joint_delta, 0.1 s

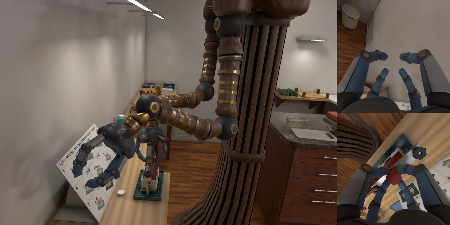R joints -84 32 39 71 -19 -97 48, 407 337 1056, -1 0 -100, 100 -1 -1, 39, tips 0 -29 178, 30 -1 178, 0 29 178, -28 0 178. L joints -73 -15 114 112 0 -62 -156, 538 799 1259, 53 65 -54, 24 50 83, 54, tips 0 37 178, 37 0 179, 0 -37 179, -37 0 178. Torso joints 712. Base. Camera 293 1374 1659, 3 -94 -33, -100 -5 4

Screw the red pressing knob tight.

R466517564500459512736485t500505498i490503496m499492497r510500496 L501501500500500501499501t500499500i499499500m500500500r501501500 B500500500
